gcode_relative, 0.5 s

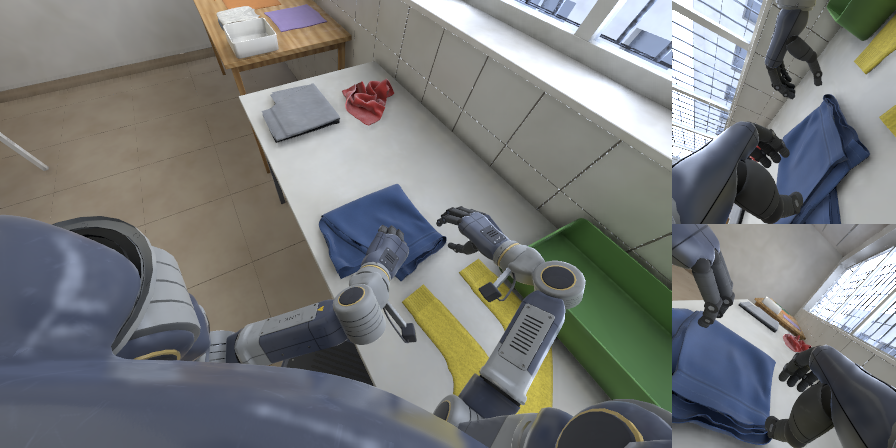R 467 -162 880, 35 33 -88, 63 61 48, 47, tips 15 16 124, 21 78 125, 4 78 125, -13 78 121, -28 81 109. L 367 -16 884, 46 21 -86, -82 47 -33, 47, tips 15 -16 124, 21 -77 125, 4 -78 125, -13 -78 122, -28 -80 109. Base. Head 17 59. Camera 97 19 1430, 49 15 -86, 29 -96 0

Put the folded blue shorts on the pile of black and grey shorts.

T1 G91 G1 X-6.6 Y12.9 Z5.5 A-7.9 B8.3 C-0.9 S47.4
T2 G91 G1 X-6.6 Y34.2 Z11.6 A-7.8 B7.8 C11.9 S46.7
